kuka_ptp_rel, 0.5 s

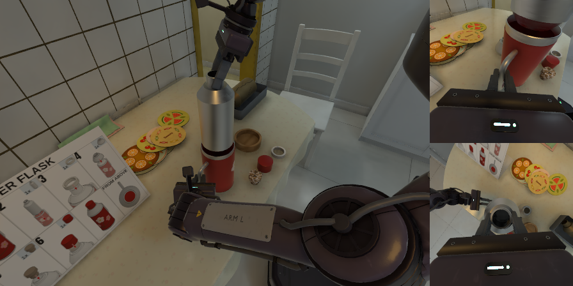R joints 108 34 -103 110 -69 -7 -34, 526 -73 429, 38 13 -91, 33 -95 0, 43. L joints 49 18 -83 37 -31 41 -156, 570 17 127, 13 -87 -47, -99 -15 0, 11. Torso joints 909. Base. Camera 415 413 689, 17 -70 -70, -98 -20 -4

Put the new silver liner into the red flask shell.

R: PTP_REL {A1 -2.83, A2 -0.15, A3 -1.55, A4 -0.27, A5 2.33, A6 -3.10, A7 -0.81}
R: GRIP(32.6)
L: PTP_REL {A1 -0.02, A2 0.04, A3 0.02, A4 0.06, A5 0.00, A6 -0.02, A7 -0.01}
L: GRIP(0.0)
